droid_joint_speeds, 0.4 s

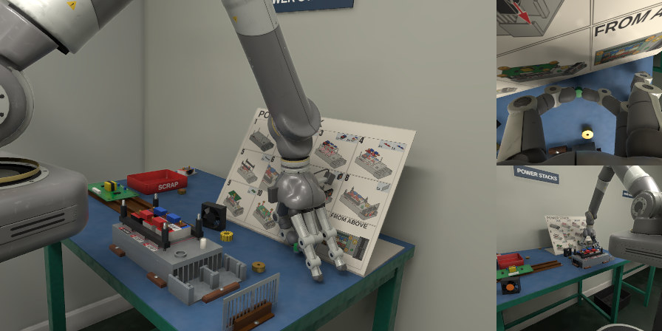R joints 31 39 3 110 -13 27 90, 543 -263 22, 12 -7 -99, -51 -86 0, 8, tips 0 -18 157, 30 104 173, 0 14 160, -30 106 171. Torso joints 747. Base. Camera -209 -564 391, 84 49 -24, 52 -85 6

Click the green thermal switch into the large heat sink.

[0.00, -0.10, 0.00, 0.01, 0.00, 0.11, -0.05, 1.00, 0.000, 0.000, 0.000, 0.000, 0.000, 0.000, 0.000, 0.000, 0.000, 0.000, -0.007, 0.004, 0.000, 0.000, 0.000, 0.000]
